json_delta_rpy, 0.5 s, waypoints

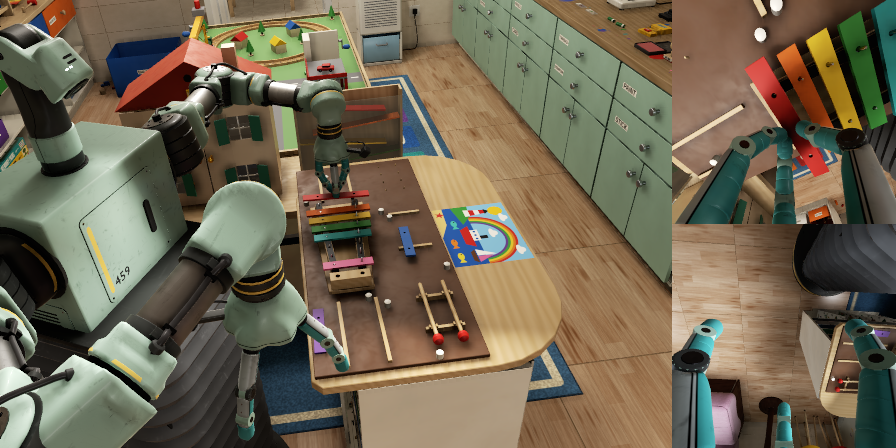R 427 -147 299, 0 0 -100, 0 100 0, 142, tips 0 -82 147, 71 41 147, -71 41 147. L 209 584 83, 2 -3 -100, 45 -89 3, 7, tips 0 24 146, 4 -2 146, -6 -2 146. Base. Camera 701 -541 863, -33 74 -59, 93 35 -7

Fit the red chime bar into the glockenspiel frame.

{"right": {"position": {"x": -0.3, "y": -0.5, "z": -0.1}, "rotation": {"roll": 0.1, "pitch": -0.1, "yaw": 0.0}}, "left": {"position": {"x": 0.3, "y": -0.8, "z": -3.8}, "rotation": {"roll": 0.8, "pitch": -2.1, "yaw": -0.1}, "grip": 0.12, "thumb": {"thumb_x": 0.0, "thumb_y": -21.4, "thumb_z": -10.6}, "index": {"index_x": -24.9, "index_y": 14.7, "index_z": -22.0}, "middle": {"middle_x": 24.7, "middle_y": 12.6, "middle_z": -20.0}}}
